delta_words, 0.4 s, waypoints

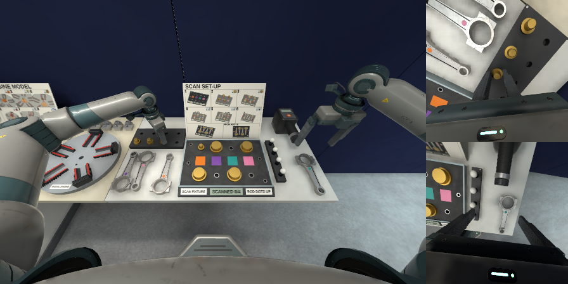R 417 449 372, 0 100 0, 100 0 0, 128. L -272 579 500, 0 100 0, -64 0 77, 34. Base. Head 0 50. Camera 603, 0 77 64, 100 0 0

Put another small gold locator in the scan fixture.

R right 0 L right 1 up 1 tipaway 0 close 34 B500500500 E499500
